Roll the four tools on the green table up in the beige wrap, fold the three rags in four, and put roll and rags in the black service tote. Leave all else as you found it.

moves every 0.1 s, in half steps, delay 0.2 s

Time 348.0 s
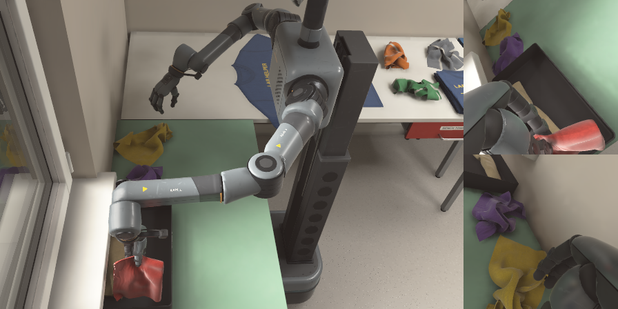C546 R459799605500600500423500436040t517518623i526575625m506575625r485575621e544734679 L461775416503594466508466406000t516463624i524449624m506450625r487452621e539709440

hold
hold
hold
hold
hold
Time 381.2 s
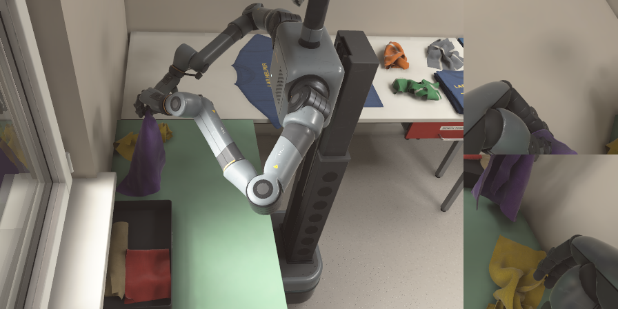C546 R459798605500600500423500436040t517518623i526575625m506575625r485575621e544734679 L452748537468592523572540443000t516459623i524451625m506451624r487452621e542735445

L497456497504472514500
L496456499504472514500
L496456499503472515500
L496456499501472514500
L497456497503472513500
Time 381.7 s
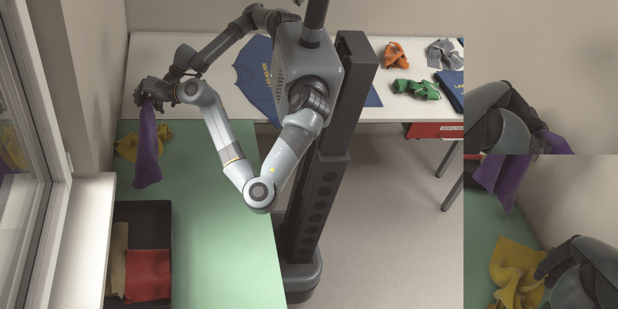C546 R459798605500600500423500436040t517518623i526575625m506575625r485575621e544734679 L450733536450585517579553469000t516459623i524450625m506451624r487452621e540742450

L495456496504474514500
L494456498503474515500
L496456499501472514500
L496456499503472513500e461492532
L496458499504474514500e463488529
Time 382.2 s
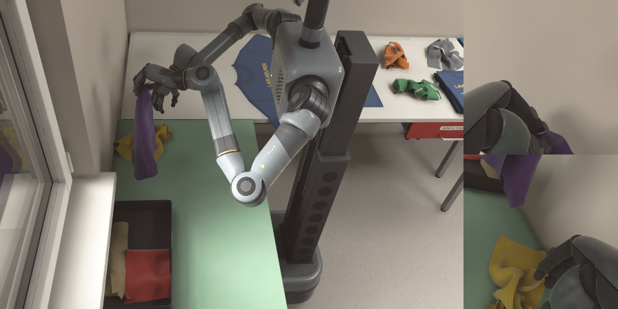C546 R459798605500600500423500436040t517518623i526575625m506575625r485575621e544734679 L448721535436577505576564490000t516459623i524450625m506451624r487452621e533745458

L497468500504478511500
L500478500502486507500
L498488499500494503500
hold
hold
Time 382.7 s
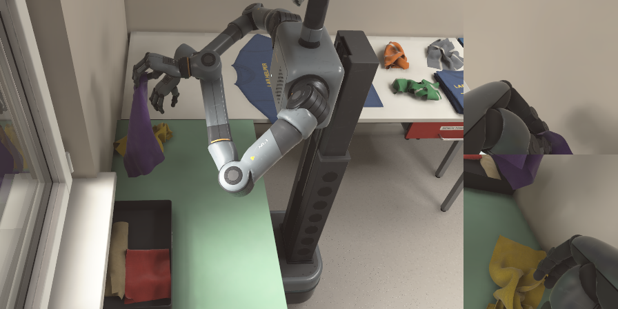C546 R459799605500600500423500436040t517518623i526575625m506575625r485575621e544734679 L447712534430571494571571506000t516459623i524450625m506452624r487452621e524743465

hold
hold
hold
hold
hold
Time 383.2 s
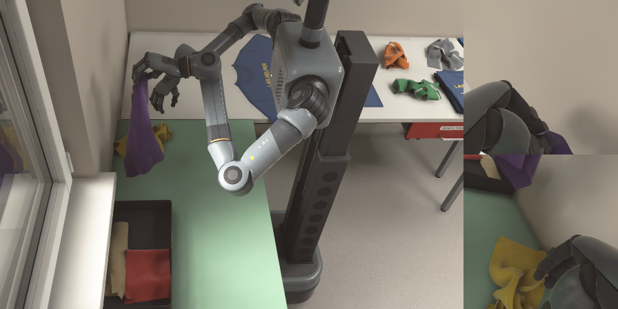C546 R459798605500600500423500436040t517518623i526575625m506575625r485575621e544734679 L447712534430571494571571506000t516459623i524450625m506452624r487452621e524743466

B495500500
B484500500
B469500500
B455500500
B446500500
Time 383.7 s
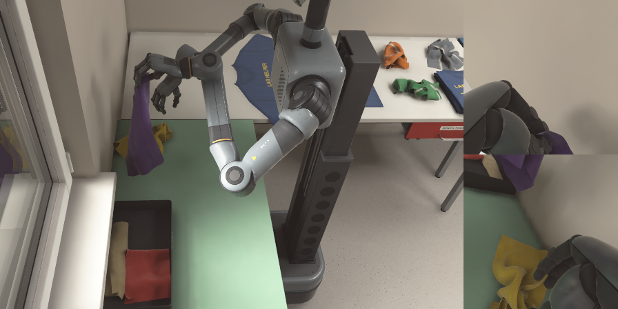C546 R462799605501600500423500436040t517518623i526575625m506575625r485575621e547734679 L450713534430571494571570506000t516459623i524450625m506452624r487452621e527743466

B443500500
B446500500
B453500500
B465500500
L493504499 B480500500
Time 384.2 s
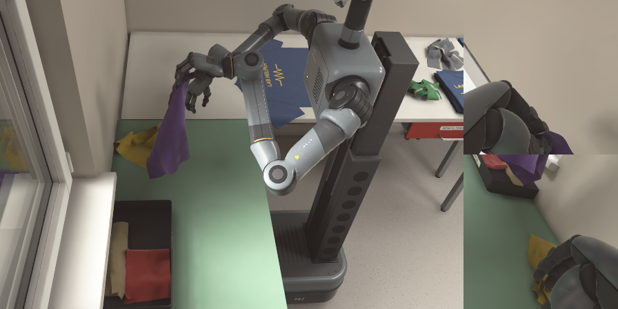C546 R493798608500600500423499436040t517518623i526575625m506575625r485575621e574734682 L481712537429571494570571506000t516459623i524450625m506452624r487452621e554743468

hold
hold
hold
hold
hold
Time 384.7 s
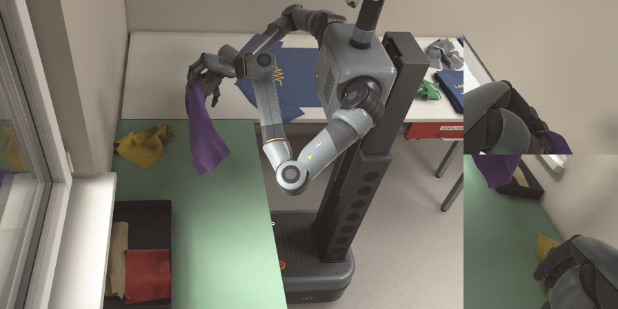C546 R500798609500600500423500436040t517518623i526575625m506575625r485575621e584734683 L488712538430571494570571506000t516459623i524450625m506452624r487452621e564743469

hold
hold
hold
hold
hold
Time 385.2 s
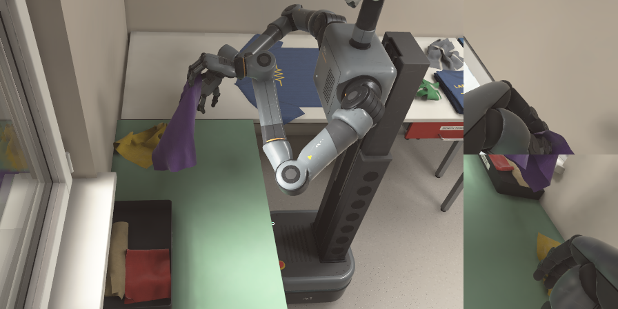C546 R500798609500600500423500436040t517518623i526575625m506575625r485575621e584734683 L488712538430571494571571506000t516459623i524450625m506452624r487452621e564743469

hold
hold
hold
hold
hold
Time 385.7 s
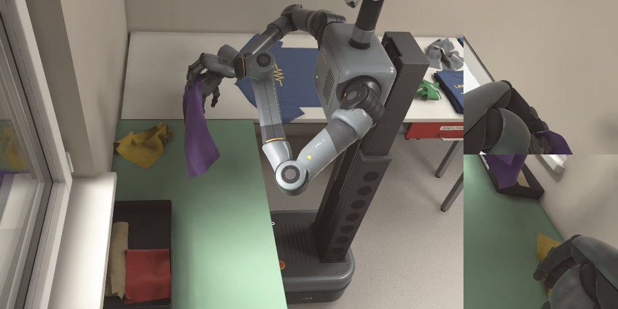C546 R499798609500600500423500436040t517518623i526575625m506575625r485575621e584734683 L488712538430571494571571506000t516459623i524450625m506452624r487452621e564743469

hold
hold
hold
hold
hold
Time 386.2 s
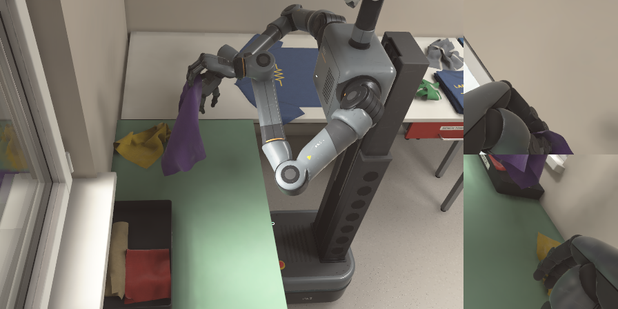C546 R499798609500600500423500436040t517518623i526575625m506575625r485575621e584734683 L487712538430571494571571506000t516459623i524450625m506452624r487452621e564743469

hold
hold
hold
hold
hold
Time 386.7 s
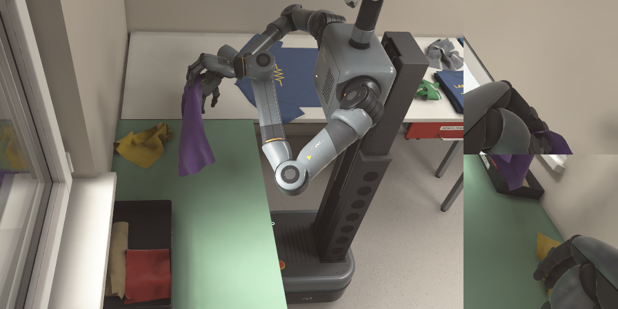C546 R499798609500600500423500436040t517518623i526575625m506575625r485575621e584734683 L487712538430571494571571506000t516459623i524450625m506452624r487452621e564743469

hold
hold
hold
hold
hold
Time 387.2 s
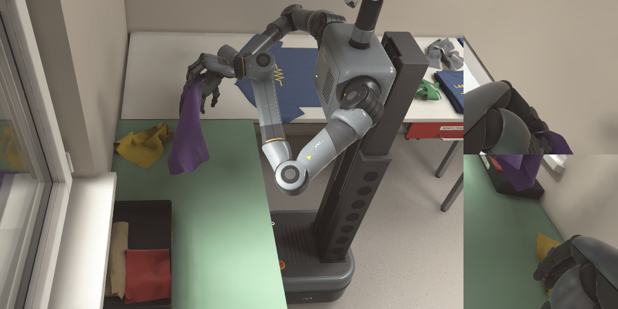C546 R499798609500600500423500436040t517518623i526575625m506575625r485575621e584734683 L487712538430571494571571506000t516459623i524450625m506452624r487452621e564743469

hold
hold
hold
hold
hold
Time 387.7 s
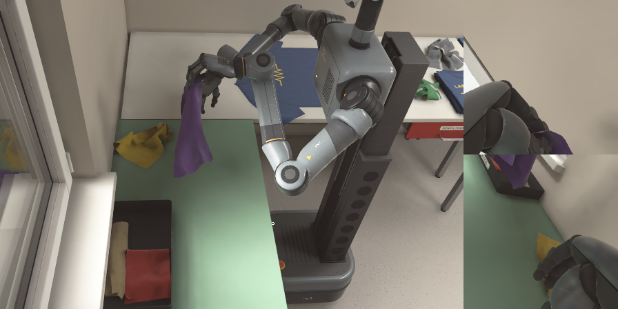C546 R499798609500600500423500436040t517518623i526575625m506575625r485575621e584734683 L487712538430571494571571506000t516459623i524450625m506452624r487452621e564743469

hold
hold
hold
hold
hold
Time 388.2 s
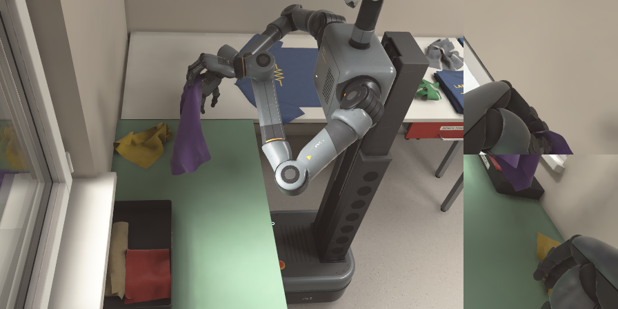C546 R499798609500600500423500436040t517518623i526575625m506575625r485575621e584734683 L487712538430571494571571506000t516459623i524450625m506452624r487452621e564743469

hold
hold
hold
hold
hold
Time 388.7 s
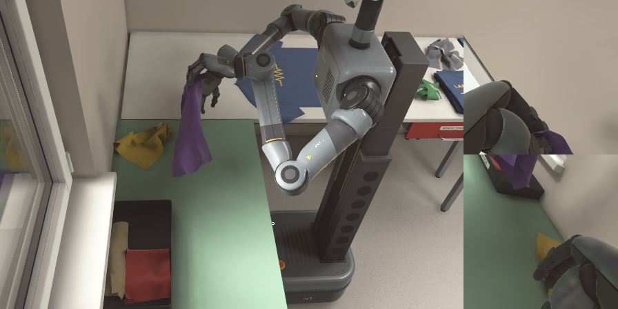C546 R499798609500600500423500436040t517518623i526575625m506575625r485575621e584734683 L487712538430571494571571506000t516459623i524450625m506452624r487452621e564743469

hold
hold
hold
hold
hold
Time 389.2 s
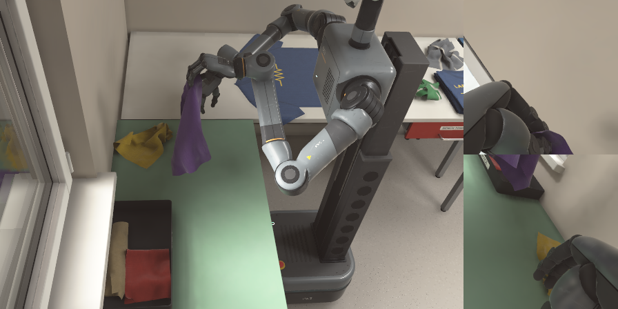C546 R499798609500600500423500436040t517518623i526575625m506575625r485575621e584734683 L487712538430571494571571506000t516459623i524450625m506452624r487452621e564743469

hold
hold
hold
hold
hold
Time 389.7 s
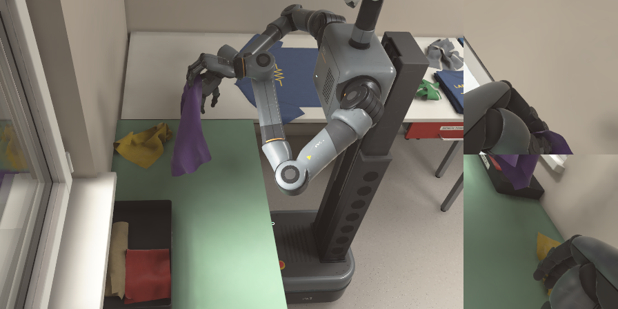C546 R499798609500600500423500436040t517518623i526575625m506575625r485575621e584734683 L487712538430571494571571506000t516459623i524450625m506452624r487452621e564743469

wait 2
R494490492495500496500 L503500500500506500500
R488478483491498492500 L503500500500512497500
R482468475487498487500 L503500500499516494500
R477460471483498483500 L506498499499522494500
R474456468480498484500 L506498499499524494500
R475458467481496485500 L506500499499524494500
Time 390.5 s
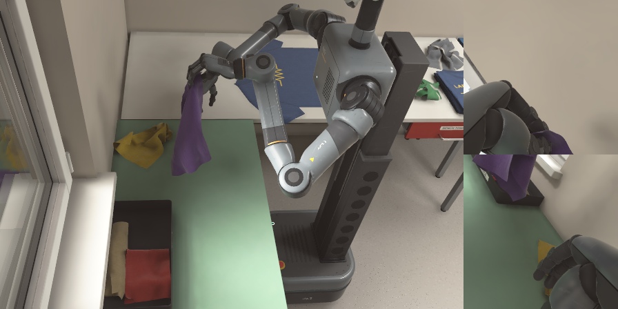C546 R496793604507599492424500435040t517518623i526575625m506575625r485575621e580733682 L488712538431573501573569499000t516459623i524451625m506451624r487452621e566743467

R475458467483496483500 L506498499499524494500
R475458467481498482500 L506500499499524494500
R474458466480498484500 L504498501499524494500
R474458468480498484500 L503498500499522494500
R474458468481498482500 L503498500498522496500
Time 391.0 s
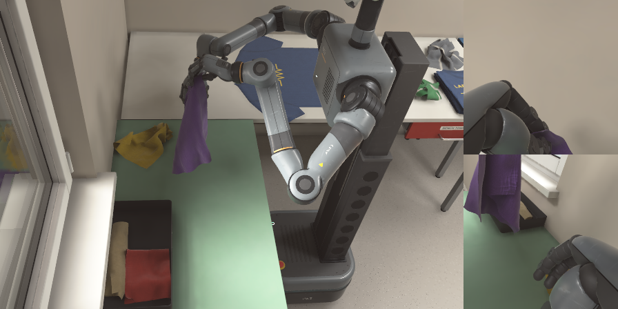C546 R490782595523594475426500433040t517518623i526575625m506575625r485575621e570733677 L490712538437576515574565482000t516459623i524451625m506451624r487452621e572742460

R477460468483498483500 L504500501498524496500e516478474
R478464467483496483500 L506500499498524493500
R479468465483496483500 L506498499497524495500
R481470464483496483500 L504498501498522496500
R482470465481496482500 L504500501498522496500
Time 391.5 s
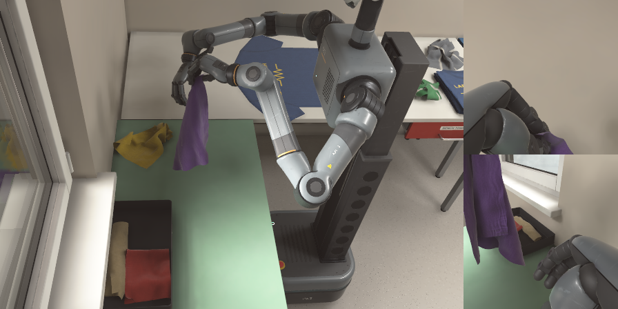C546 R485772586537585461427500431040t517518623i526575625m506575625r485575621e560735669 L491712539445579525572561466000t515459623i524451624m506451624r487452621e576737454

R482470465481496482500 L504500501497522497500m500509495
R481472466483496483500 L504500501495524496500
R482472465483496483500 L504498501497524495500
R482470465484496482500 L504498501497522495500
R482472465484496482500 L504500501498522496500
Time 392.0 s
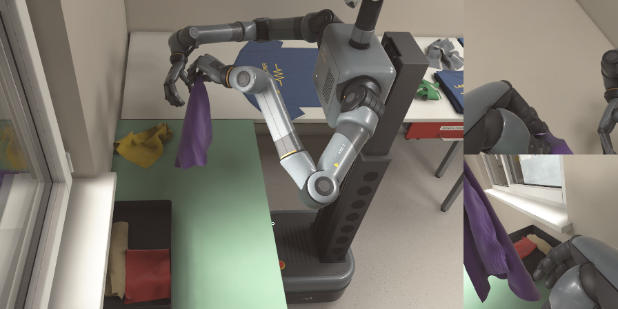C546 R480763575553568449431500428040t517518623i526575625m506575625r485575621e551737659 L492712540455582535564557448000t515459623i524452624m506451624r487452621e578732449

R484474466483496483500 L504500501498522496500
R487478474487498487500 L504498501497518497500
R491484482491500492500 L504498501498512499500
R496494492495500496500 L503498503
hold
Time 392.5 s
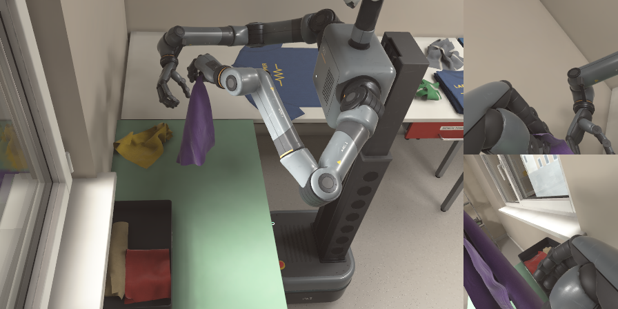C546 R476755566564552443433500426040t517518623i526575625m506575625r485575621e544736647 L494712540465585540555553436000t515459623i524452624m506450625r487452621e578726447

hold
R500500500
hold
hold
hold
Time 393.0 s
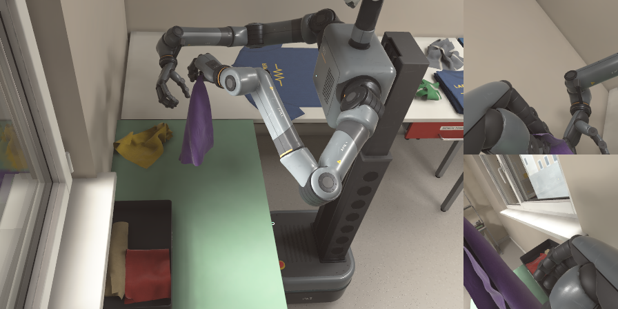C546 R476755566564550442433500426040t517518623i526575625m506575625r485575621e543736646 L494712540466585541555553435000t515459623i524452624m506450625r487452621e578726448

R506502499500506500500t500502500i500497500m500497500r500497500
R513504497500512500500t500505500i500495500m500495500r500495500
R519506495498518499500
R523508493498522499500t500502500i500499500m500499500
R525510492498522499500t500510498i500495499m500497499e539514544
R526510490498524499500t500499500i500499500m500499500
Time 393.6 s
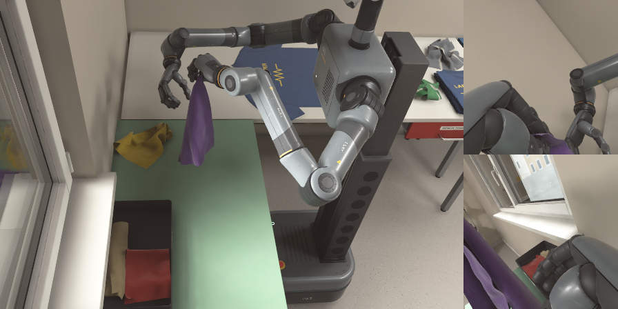C546 R478756565560550437427500431033t517522623i526571625m506571625r485571621e547739650 L494712540466585541555553435000t515459623i524452624m506450625r487452621e578726448

R526510490498524499500t500506499i500496499m500497499
R526510490498524499500t500497501i500502500m500501500
R524510489498524499500
R523510491498524499500i500502501m500501501
R525512492498522499500
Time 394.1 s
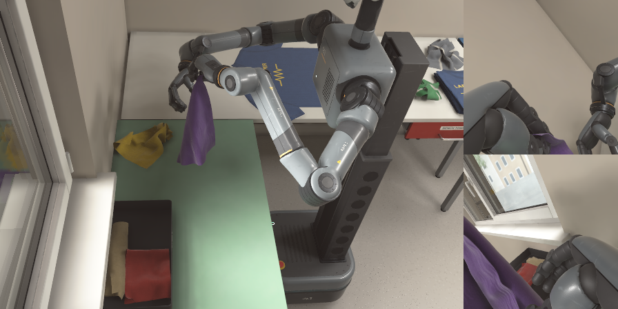C546 R484758562544549425414500449025t517527623i525568624m506569624r485571621e557742662 L494712540466585541555553435000t515459623i524452624m506450625r487452621e578726448

R524510489498522499500
R523512485498518499500
R521512481498514499500
R512510482498508499500
R507508485
